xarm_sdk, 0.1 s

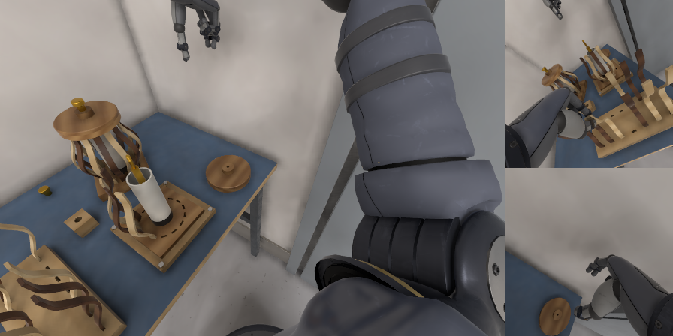R 626 -292 383, 0 0 -100, 34 -94 0, 72, tips 15 3 125, 24 90 126, 7 90 125, -10 40 66, -21 39 59. L 486 274 219, 3 -8 -100, -37 93 -9, 0, tips 15 -39 124, 17 -52 126, 6 -44 70, -10 -40 62, -21 -40 56. Base. Camera 113 -49 569, 53 -42 -73, -62 -79 0
right.set_servo_cartesian([625.6, -291.6, 382.7, 179.8, 0.1, 19.9])
right.set_gripper_position(634)
right.move_thumb(14.6, 3.3, 124.5)
right.move_index(24.1, 89.8, 125.6)
right.move_middle(6.7, 90.1, 125.3)
right.move_ring(-9.8, 40.1, 66.1)
right.move_little(-21.0, 38.5, 59.4)
left.set_servo_cartesian([485.6, 274.2, 218.6, -174.9, 0.0, -158.3])
left.set_gripper_position(0)
left.move_thumb(15.0, -38.8, 124.1)
left.move_index(16.7, -51.7, 125.6)
left.move_middle(6.4, -44.1, 69.7)
left.move_ring(-9.5, -40.0, 61.5)
left.move_little(-20.8, -39.7, 55.9)
base.move(0.0, 0.0, 0.0)

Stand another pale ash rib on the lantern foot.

right.set_servo_cartesian([625.4, -291.7, 382.7, 179.8, 0.1, 19.9])
right.move_thumb(14.6, 3.6, 124.5)
right.move_index(24.1, 90.0, 125.6)
right.move_middle(6.7, 90.3, 125.3)
right.move_ring(-9.8, 40.1, 66.0)
right.move_little(-20.6, 38.4, 58.7)
left.set_servo_cartesian([485.7, 274.3, 244.4, -174.9, 0.1, -158.4])
left.set_gripper_position(2)
left.move_thumb(18.0, -64.8, 112.1)
left.move_index(21.7, -24.7, 111.6)
left.move_middle(6.4, -44.1, 66.7)
left.move_ring(-9.5, -40.0, 58.6)
left.move_little(-20.9, -39.5, 54.5)
